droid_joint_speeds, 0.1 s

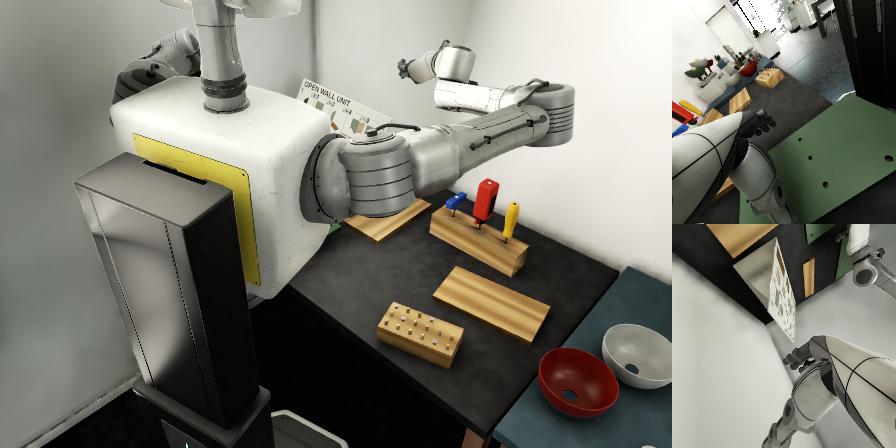R joints 80 45 -86 85 23 -8 -53, 859 -16 1218, 95 30 6, -21 77 -60, 104, tips 9 -10 133, 25 112 135, 7 113 135, -11 113 131. L joints 75 51 -134 90 3 28 40, 498 210 800, -1 -2 -100, 27 96 -3, 104, tips 6 37 116, 25 -138 116, 6 -139 116, -11 -139 112. Torso joints 823. Base. Camera -492 -500 1736, 69 39 -61, 50 -87 0

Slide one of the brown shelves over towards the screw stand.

[-0.15, -0.15, 0.10, -0.06, 0.35, -0.24, 0.19, 0.00, 0.000, 0.000, 0.000, 0.000, 0.000, 0.000, 0.000, 0.000, 0.000, 0.000, 0.000, 0.000, 0.00, 0.00, 0.00, 0.00, 0.00, 0.00, 0.00, 0.00, 0.000, 0.000, 0.000, 0.000, 0.000, 0.000, 0.000, 0.000, 0.000, 0.000, 0.000, 0.000, -0.002, 0.000, 0.000, 0.00]
